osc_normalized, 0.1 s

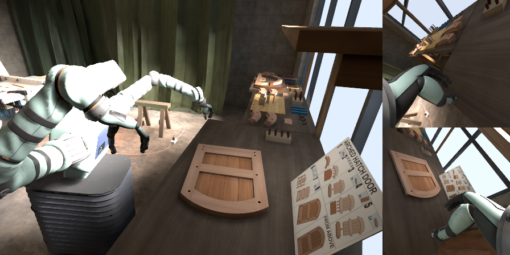R 401 -385 346, 0 0 -100, 96 29 0, 59, tips 12 3 104, 18 75 105, 3 75 105. L 612 471 87, 2 1 -100, -67 -74 -2, 25, tips 13 -21 104, 20 -58 106, 5 -58 105. Base. Camera 597 -861 641, -6 90 -43, 100 8 1

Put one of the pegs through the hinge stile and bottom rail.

[0.000, 0.000, 0.000, 0.000, 0.000, 0.000, -0.44, 0.000, 0.000, 0.000, 0.000, 0.000, 0.000, 0.000, 0.000, 0.000, 0.020, 0.173, 0.000, -0.010, 0.014, 0.085, 0.36, 0.000, 0.000, 0.000, 0.000, 0.000, 0.000, 0.000, 0.000, 0.000, 0.000, 0.000, 0.000]
